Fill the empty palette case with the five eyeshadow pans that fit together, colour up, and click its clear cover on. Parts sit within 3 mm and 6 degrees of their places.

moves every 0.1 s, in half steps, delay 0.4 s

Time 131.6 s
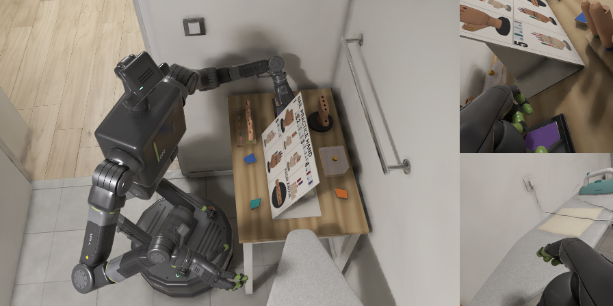C555 R486805366577552537548492412096t515488623i521606624m504606625r487607622l472604602e372827365 L537866567510600502472501596030t516484607i516422607m506456575r490460566l478461559e456829581

L485412459496492468500
L495412451496494468500
L506416441494494468500
L516420432493494471500
L526430423491494473500
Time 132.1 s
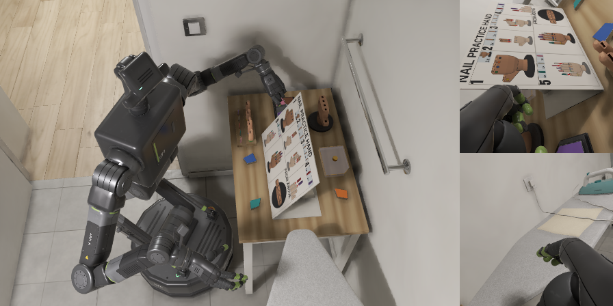C555 R486805366577552537548492412096t515488623i521606624m504606625r487607622l472604602e372827365 L530843561536593504465509593030t516484607i516422607m506456575r490460566l478461559e441834579

L534436416490494476500e539520471
L536446409488492481500e550518467
L536456402488490489500e560512470
L530466398488488502500e572502475
L525474395487486512500e586494473
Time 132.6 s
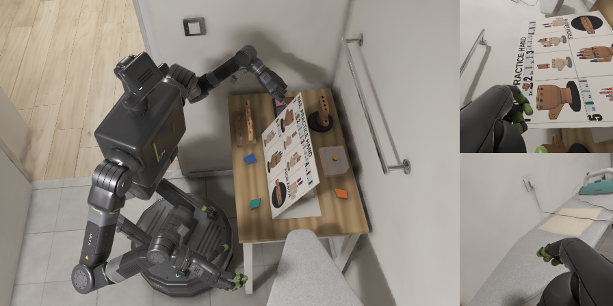C555 R486805366577552537548492412096t515488623i521606624m504606625r487607622l472604602e372827365 L533822544559581502464523590030t516484607i516422607m506456575r490460566l478461559e442838574

L516488398486484523500e588492466
L506500408488482529500e581492459
L495508420489482531500e568494455
L488516424489480531500e556500446
L483526426490478528500
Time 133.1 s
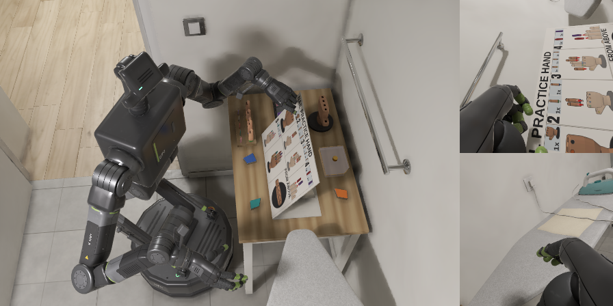C555 R486805366577552537547492412096t515488623i521606624m504606625r487607622l472604602e372827365 L541813518559581500455533583030t516484607i516422607m506456575r490460566l478461559e460839566

L476534426492476528500
L469544424491476526500
L463552424491472526500
L460558427495472523500
L455564426496470520500
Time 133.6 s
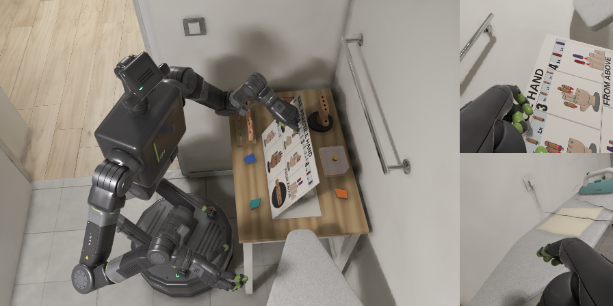C555 R486806366577552537548492412096t515488623i521606624m504606625r487607622l472604602e372827365 L537818498535593501433525570030t516484607i516422607m506456575r490460566l478461559e476839554

L452568429495468518500
L451570432494468514500
L450572434495468512500e457522465
L451574438497470511500e474512483
L450578442497470509500e474510485
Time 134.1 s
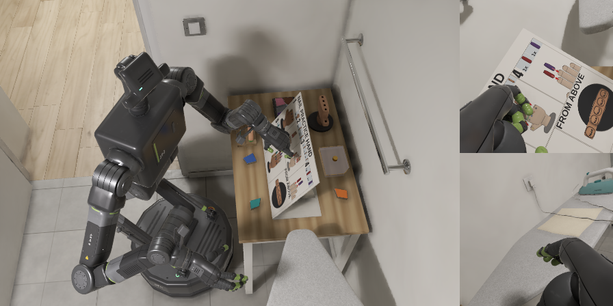C555 R486806366577552537548492412096t515488623i521606624m504606625r487607622l472604602e372827365 L526833479515599502414512549030t516484607i516422607m506456575r490460566l478461559e474845536

L451580446497470509500e459514475
L455578451496472508500e448516470
L461574458497476505500
L472568471497482503500
L484554484499490503500
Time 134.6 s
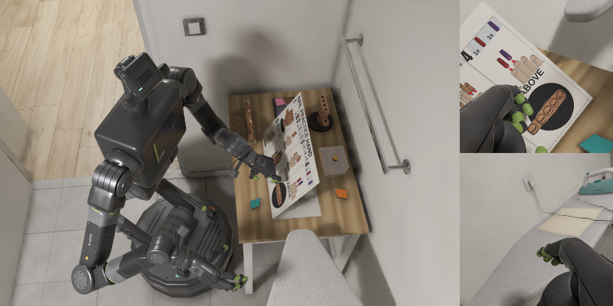C555 R486806365577552537548492412096t515488623i521606624m504606625r487607622l472604602e372827365 L512852462504600501403504522030t516484607i516422607m506456575r490460566l478461559e465850527

L494530494
L499510498
hold
hold
hold
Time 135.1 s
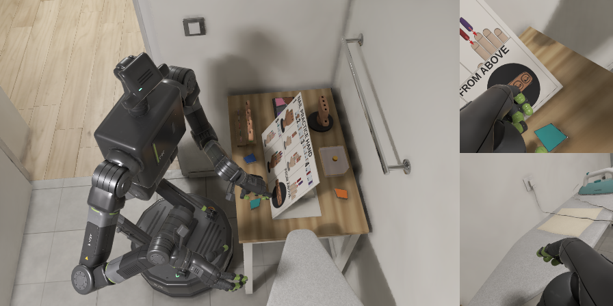C555 R486806365577552537548492412096t515488623i521606624m504606625r487607622l472604602e372827365 L504869454500600500400500506030t516484607i516422607m506456575r490460566l478461559e453853522

hold
L502500506
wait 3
L502518499500496500500
L502536499
L503538501500496500500
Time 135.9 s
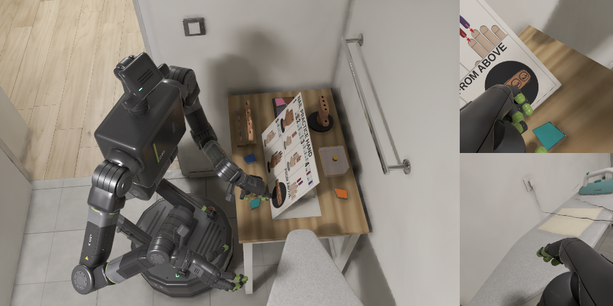C555 R486806366577552537548492412096t515488623i521606624m504606625r487607622l472604602e372827365 L504870454500600500400500506030t516484607i516422607m506456575r490460566l478461559e452853523

L503528501
L501520502
L501514502
hold
hold
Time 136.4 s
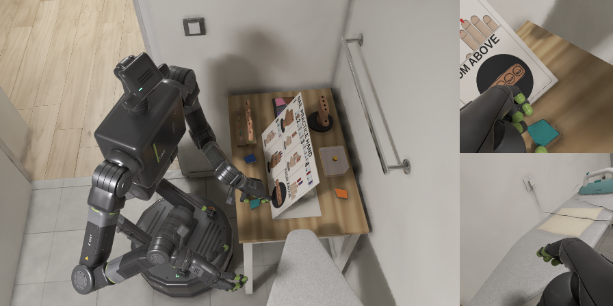C555 R486806365577552537548492412096t515488623i521606624m504606625r487607622l472604602e372827365 L505875454500600500400500504030t516484607i516422607m506456575r490460566l478461559e451854524

hold
Lt501495499i500505500
hold
hold
Lt501497500i501505500
Li500505500
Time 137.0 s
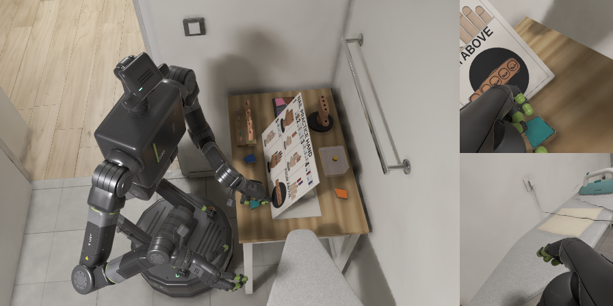C555 R486806366577552537548492412096t515488623i521606624m504606625r487607622l472604602e372827365 L505878454500600500400500504030t516484607i516422607m506456575r490460566l478461559e450854524

Lt500498500
Lt499501500i500501500
Lt500497499i501504498m500500498r500500498l501500499
Lt500493498i501507497m500500497r500500497l501500497
Li501507497
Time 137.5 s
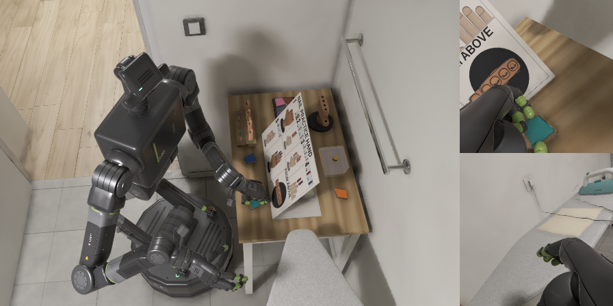C555 R486806366577552537548492412096t515488623i521606624m504606625r487607622l472604602e372827365 L505878454500600500400500504021t517479606i517429608m506456575r490460566l478461559e450854524

Lt500491498i501510497m500500497r500500497
Lm500500497r500500497l501499498
Lm500500497l501499498
Lm500500497r500500497l500499498
hold
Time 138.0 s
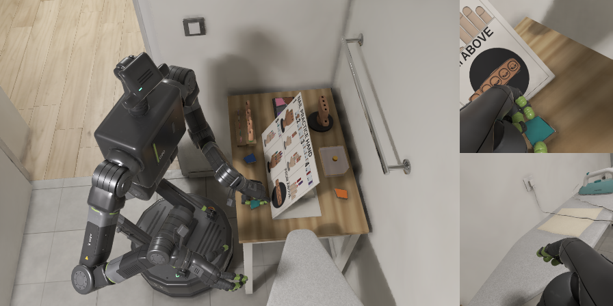C555 R486806366577552537548492412096t515488623i521606624m504606625r487607622l472604602e372827365 L505878454500600500400500504021t517479607i517429608m506456572r490460563l479461557e450854524

L503498501t501491497m500500497r500499497l500500498
L506478504499500498500
L510452512498500494500m500500497r500499498l500499498e516496503
L521426525496498489500e524496509
L530412535496498482500t500491497m500499498r500499498e530494514
L539406542498496480500
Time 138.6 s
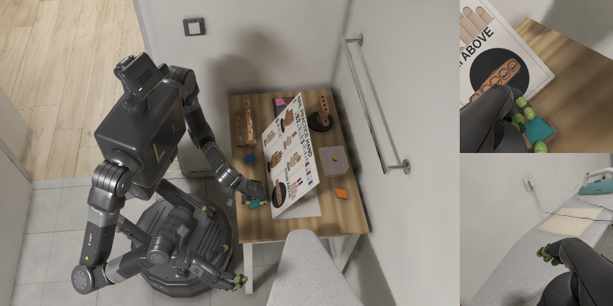C555 R486806366577552537548492412096t515488623i521606624m504606625r487607622l472604602e372827365 L505878454500600500400500504021t517479607i517429608m506456567r490460559l479460554e450854524

L544406545497496478500
L548406545496494476500m500500499r499499499l500499499
L550406545496494474500
L552406544498494475500e550484511
L553410542498494475500e554480510
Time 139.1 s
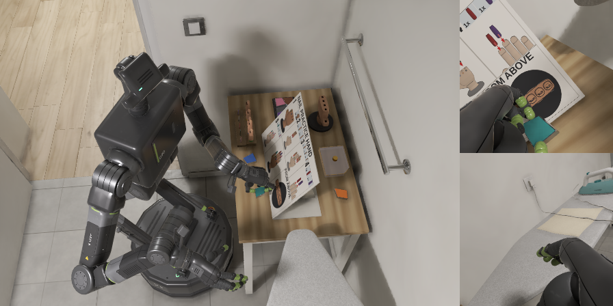C555 R486805366577552537548492412096t515488623i521606624m504606625r487607622l472604602e372827365 L511860460512599498401512502021t517479607i517429608m506455564r490458557l478459552e455853527

L558410542496492476500e554480510
L558414544496492476500e550478511
L560416548496492476500e547476516
L560420550496494476500e541476525
L561428554496494476500e534478533
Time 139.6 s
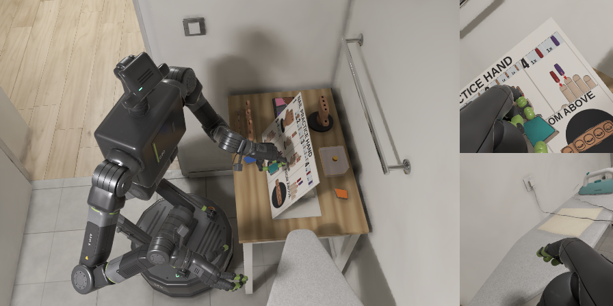C555 R486805366577552537548492412096t515488623i521606624m504606625r487607622l472604602e372827365 L524835471533594496406533497021t517479607i517429608m506455563r490458556l478458551e467849530

L559436559495496477500e524478543
L557444566495496478500e515480554
L555444575495496478500e507478563
L552452584496498480500e498478572
L546458590497500484500e489480577
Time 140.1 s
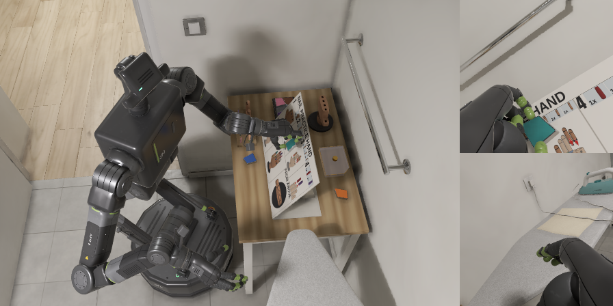C555 R486806365577552537548492412096t515488623i521606624m504606625r487607622l472604602e372827365 L540814483553585496415552490021t517479607i517429608m506455563r490458556l478458551e478843535

L536464600e484476581
L521472607499498498500e476472581
L507484613501500508500
L493494616501500516500
L479506612503500522500
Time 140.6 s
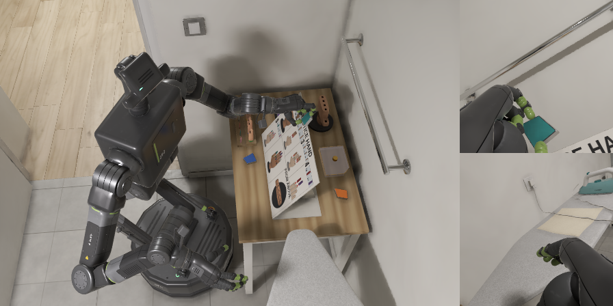C555 R486806366577552537548492412096t515488623i521606624m504606625r487607622l472604602e372827365 L554801503566575494425565486021t517479607i517429608m506455563r490458556l478458551e480838552

L472522603504502524500
L469536594504502526500
L471548585505502528500
L471558574506502525500
L475566565505504523500
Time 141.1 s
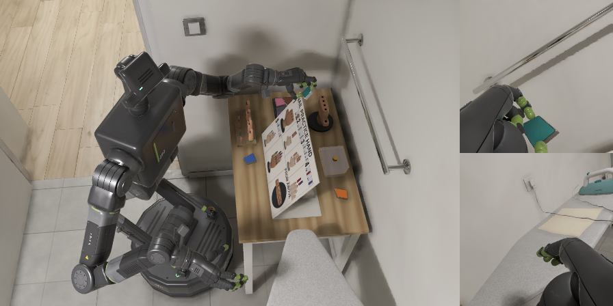C555 R486805366577552537548492412096t515488623i521606624m504606625r487607622l472604602e372827365 L555798531560580494420558486021t517479607i517429608m506455563r490458556l478458551e471831572

L475578560504504524500
L477588558504504526500
L480594555505504523500
L483598552505506523500
L486602547504506524500
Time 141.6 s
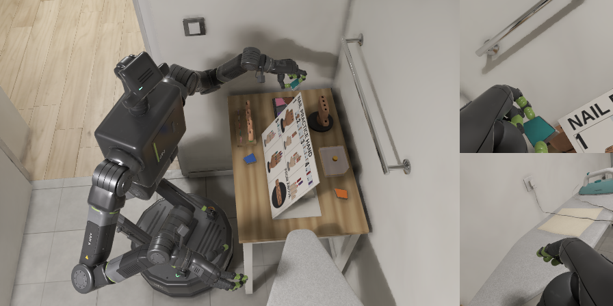C555 R486805366577552537548492412096t515488623i521606624m504606625r487607622l472604602e372827365 L546811552540591496409540491021t517479607i517429608m506455563r490458556l478458551e455831579

L491602543503506522500
L494606540503506522500
L496604535504506520500
L497602530504506518500
L497596524502504514500
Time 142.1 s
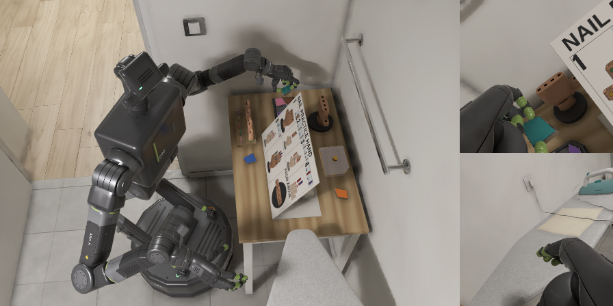C555 R486805366577552537548492412096t515488623i521606624m504606625r487607622l472604602e372827365 L540836567520598498402520497021t517479607i517429608m506455563r490458556l478458551e441833579

L499580517501502510500
L501560508502502506500
L503532503
L502510499
hold
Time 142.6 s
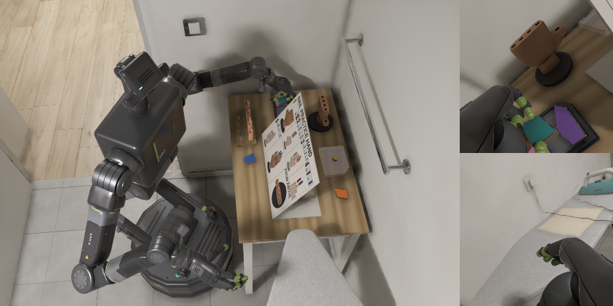C555 R486805366577552537548492412096t515488623i521606624m504606625r487607622l472604602e372827365 L538863576503600500400503502021t517479607i517429608m506455563r490458556l478458551e437833579

hold
Lt499491497i502510496r500499500
hold
L501498497
hold
hold
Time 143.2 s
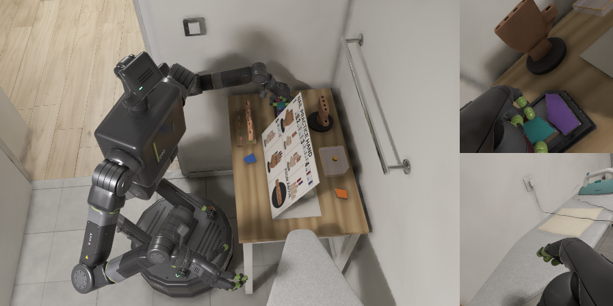C555 R486805366577552537548492412096t515488623i521606624m504606625r487607622l472604602e372827365 L538871577500600500400500503021t517479607i517429608m506455563r490458556l478458551e437834578

L501500497
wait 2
L503502501505500503500
L503506503509500503500
L503508501514500504500
L502508499514500506500
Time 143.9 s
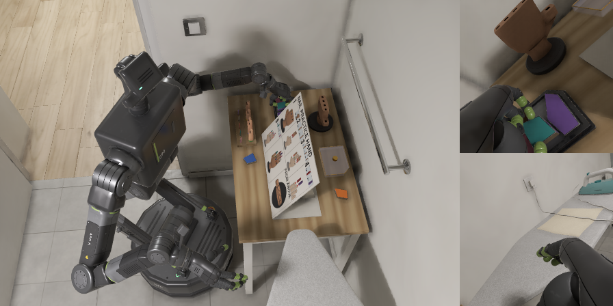C555 R486805366577552537548492412096t515488623i521606624m504606625r487607622l472604602e372827365 L538871577501600500400500503021t516479607i517429608m506455563r490457556l478458551e437834578

L503506497
L503502495
L502500493
L501500491
L501500491
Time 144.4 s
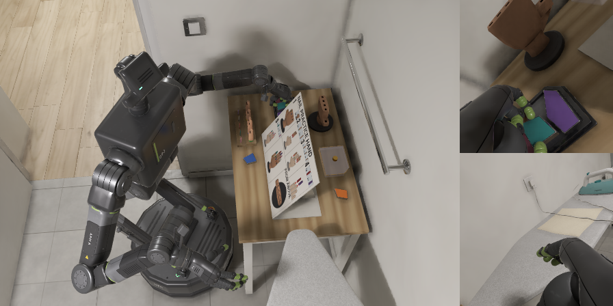C555 R486805366577552537548492412096t515488623i521606624m504606625r487607622l472604602e372827365 L538873578498600509400497503021t516479607i517429608m506455563r490457556l478458551e438834578

L502500493
L501500497497500499500
L500502500492500496500
L499504503486500494500
L499506504483500493500
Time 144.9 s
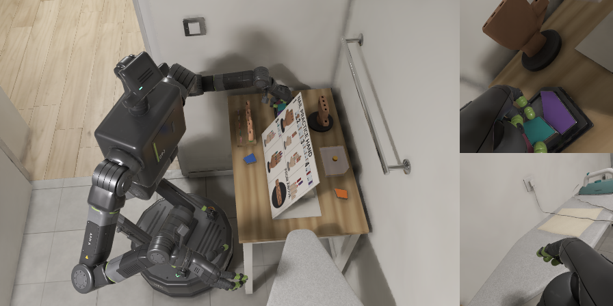C555 R486805366577552537548492412096t515488623i521606624m504606625r487607622l472604602e372827365 L538874576497599510400497503021t516479607i517429608m506455563r490457556l478458551e439835577

L501508504483500493500
L501508504486500494500
L501506502
L500506500497500499500
L497504499
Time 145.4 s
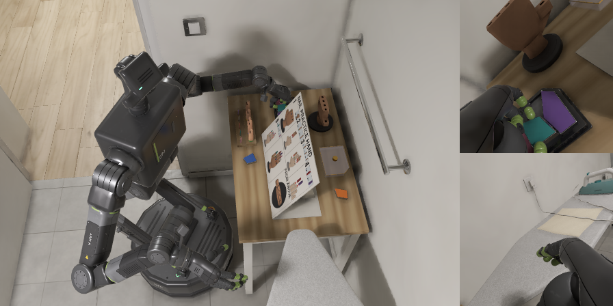C555 R486805366577552537548492412096t515488623i521606624m504606625r487607622l472604602e372827365 L538874576500600501400500503021t516479607i517429608m506455563r490457556l478458551e437835577

hold
L499498498
hold
hold
L497498499
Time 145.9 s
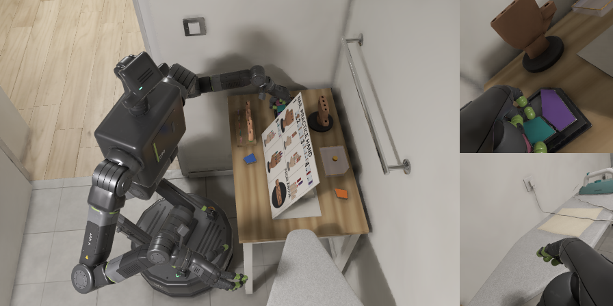C555 R486805366577552537548492412096t515488623i521606624m504606625r487607622l472604602e372827365 L538876577503600495400503503021t516479607i517429608m506455563r490457556l478458551e435836576

L495498497
hold
Lt501491497
hold
hold
Lt501496499i501505498
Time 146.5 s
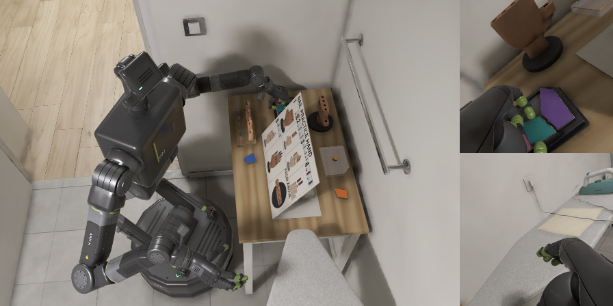C555 R486805366577552537548492412096t515488623i521606624m504606625r487607622l472604602e372827365 L537876576504600495400504503021t516478607i517429608m506455563r490457556l478458551e434836576

Lt499500500i500501500
Lt500501500i500499500
Lt499502500i499498500
Lt500503500i500497500
Lt500503500i500496500m500500501r500501501l500501501
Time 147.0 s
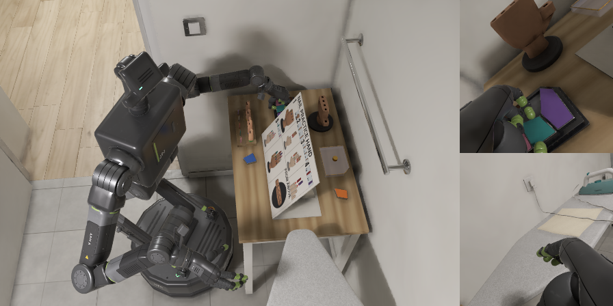C555 R486805366577552537548492412096t515488623i521606624m504606625r487607622l472604602e372827365 L537876576503600495400504503021t517478607i517429608m506455563r490457556l478458551e434836576

Li500497500m500501505r500502504l501502503
Li499499499m500500506r500501503l501502506
Lm500500506r500501506l500501503
L502500499t500499500m500500506l501502503
Lm500501505r500500502l501501503
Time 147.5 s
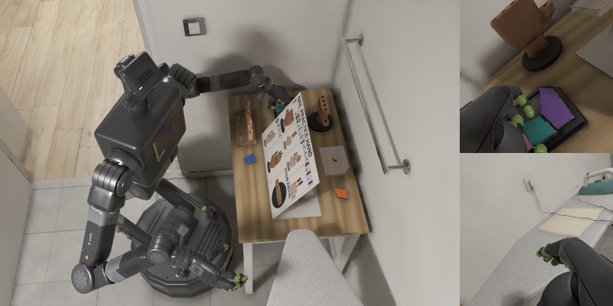C555 R486805366577552537548492412096t515488623i521606624m504606625r487607622l472604602e372827365 L537876576503600495400504503026t516482607i517425608m506455563r490458556l478458551e434836576

Lm500501504r500500502l501501504
Lr500500502l500500502
Ll500500502
Lr500500502
L501494497t500503500i500497500
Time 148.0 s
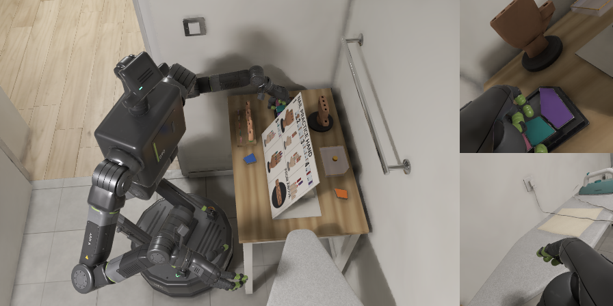C555 R486805366577552537548492412096t515488623i521606624m504606625r487607622l472604602e372827365 L537876576503600495400504503026t516481607i516425607m506456573r490459563l479461557e434836576

L504474494497498499500r500501501
L507450489497496497500
L512426479494494496500
L518412471492492494500
L523404465489492493500
L524404463489490491500
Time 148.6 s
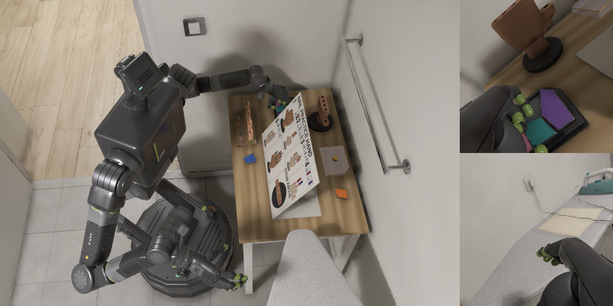C555 R486805366577552537548492412096t515488623i521606624m504606625r487607622l472604602e372827365 L537874576504600494400504502028t516483607i516423607m506457574r490459566l478461560e434836576

L525402460488488489500
L525400459488488489500
L525400459486488490500
L525400459486488490500
L525402459487488492500
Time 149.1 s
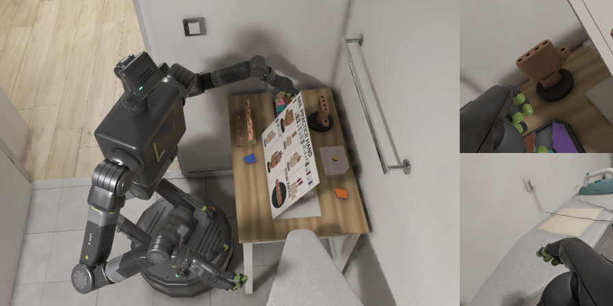C555 R486805366577552537548492412096t515488623i521606624m504606625r487607622l472604602e372827365 L542853569511599487401510495030t516484607i516422607m506457574r490460566l479461560e440835577

L524404457489490491500
L524404457488488489500
L522406457488488489500
L523408459489488491500
L524408457491488490500
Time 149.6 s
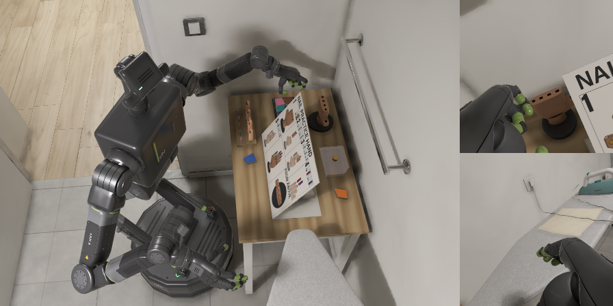C555 R486805366577552537548492412096t515488623i521606624m504606625r487607622l472604602e372827365 L548827558522595478403518482030t516484607i516422607m506457574r490460566l479461560e453832578

L526410456490488488500
L525410454490488488500
L525414454490488488500
L527416454492486488500
L532416450493486485500
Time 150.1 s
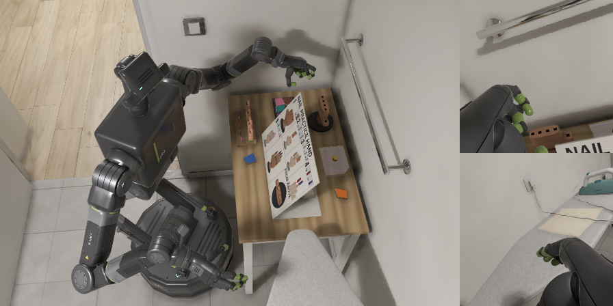C555 R486805366577552537548492412096t515488623i521606624m504606625r487607622l472604602e372827365 L554803547533590472408524470030t516484607i516422607m506457574r490460566l479461560e470824579

L534418449495484485500
L539418444495482485500
L543420438495480483500
L544426433495478483500
L544436433496476482500
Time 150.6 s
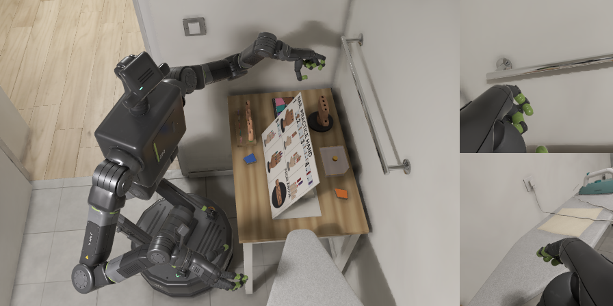C555 R486805366577552537547492412096t515488623i521606624m504606625r487607622l472604602e372827365 L561781535546584470415531457030t516484607i516422607m506457574r490460566l479461560e487809579

L536456440495474485500
L526476450496474489500
L512490471498484494500
L503496491499494498500
hold
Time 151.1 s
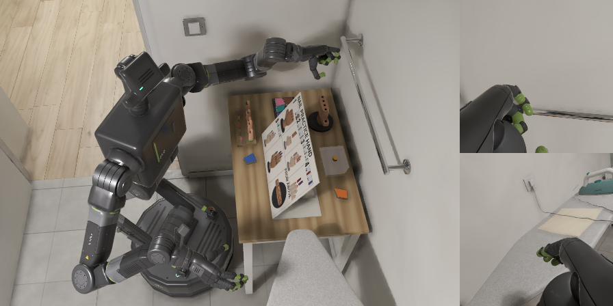C555 R486806366577552537547492412096t515488623i521606624m504606625r487607622l472604602e372827365 L573761520562575477430540441030t516484607i516422607m506457574r490460566l479461560e507797562

hold
hold
L500500500
hold
L498500501
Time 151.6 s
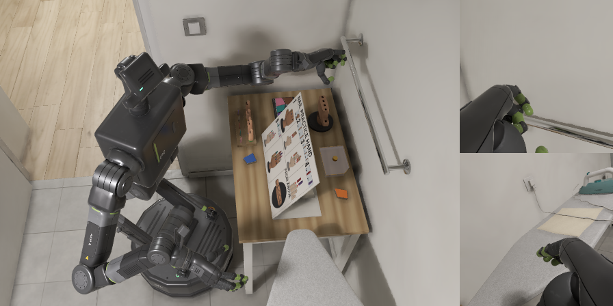C555 R486806366577552537548492412096t515488623i521606624m504606625r487607622l472604602e372827365 L576758514568572484440542432030t516484607i516422607m506457574r490460566l479461560e512794553

hold
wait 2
Le498490513
Le494470533
Le490456547
Le488448548
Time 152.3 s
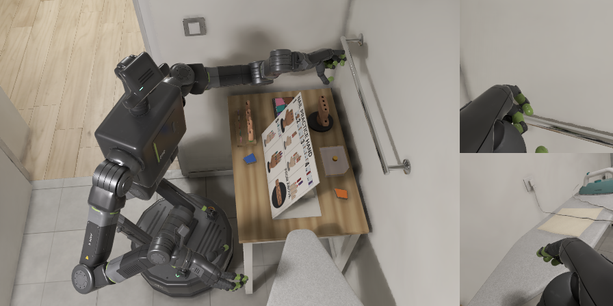C555 R486806366577552537548492412096t515488623i521606624m504606625r487607622l472604602e372827365 L576758514568572484439542432030t516484607i516422607m506457574r490460566l479461560e512795553

Le486444549
Le486446540
Le484448536
Le484448530
Le484450528
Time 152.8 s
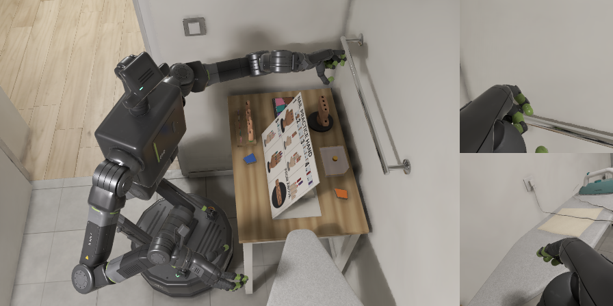C555 R486805366577552537548492412096t515488623i521606624m504606625r487607622l472604602e372827365 L576758514568572484440542432030t516484607i516422607m506457574r490460566l479461560e510787561

Le485452524
Le485454519
Le485456519
Re503504497 Le484458516
Le483458514
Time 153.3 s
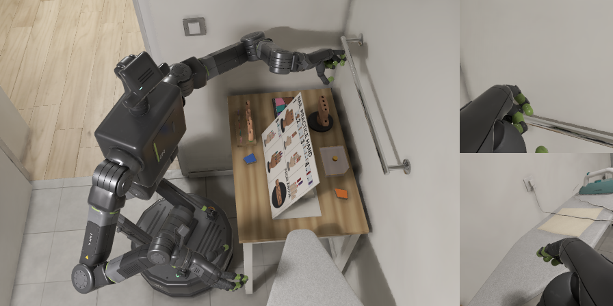C555 R486805366577552537548492412096t515488623i521606624m504606625r487607622l472604602e372827365 L576758514568572484440542432030t516484607i516422607m506457574r490460566l479461560e506773570

Le483454512
Le484458509
Le484464509
Le485460505
Le482454504
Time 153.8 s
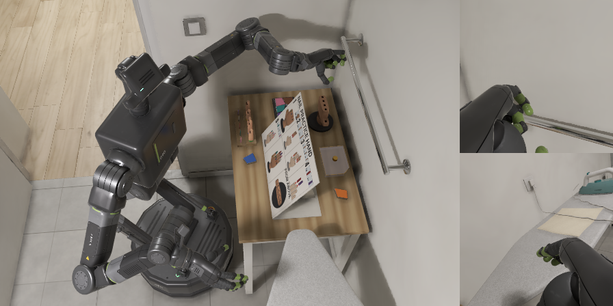C555 R486805366577552537548492412096t515488623i521606624m504606625r487607622l472604602e372828365 L576758514568572484440542432030t516484607i516422607m506457574r490460566l479461560e502762574

Le482454502
hold
hold
L500500500
hold
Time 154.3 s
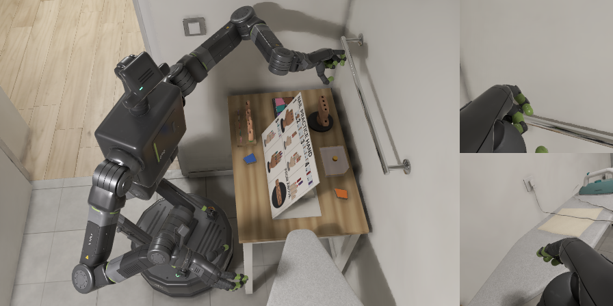C555 R486805366577552537548492412096t515488623i521606624m504606625r487607622l472604602e372827365 L576758514568572484440542432030t516484607i516422607m506457574r490460566l479461560e498751576

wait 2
B500501497
B501503489
B502506476
B502509463
B503512452
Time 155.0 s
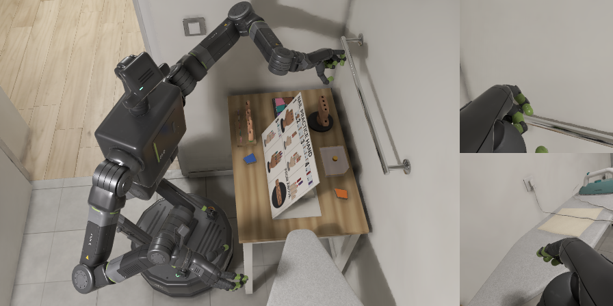C555 R486805366577552537548492412096t515488623i521606624m504606625r487607622l472604602e372827365 L576758514568572484439542432030t516484607i516422607m506457574r490460566l479461560e497748576

B504515441
B505517432
B506518427
B506519423
B506520422
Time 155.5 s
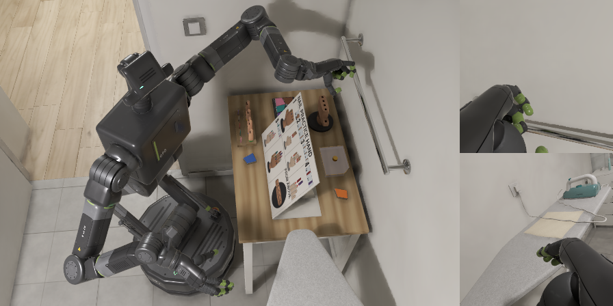C555 R475805361581552527537492407096t515488623i521606624m504606625r487607622l472604602e363827372 L582758497565572476432542440030t516484607i516422607m506457574r490460566l479461560e509748570

B506520421
B506519424
B506518428
B505516436
B504514445
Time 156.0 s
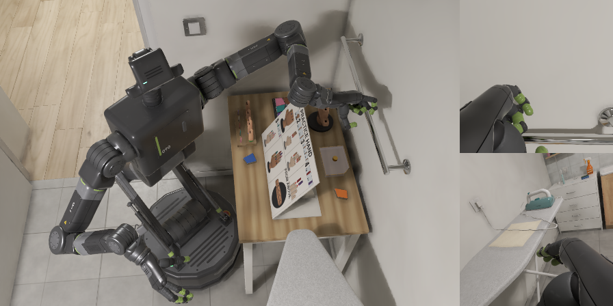C555 R449805355585552504510492401096t515488623i521606624m504606625r487607622l472604602e345827396 L589758457556572459418542461030t516484607i516422607m506457574r490460566l479461560e537748548

B503511455
B502508467
B501505480
B501502492
hold
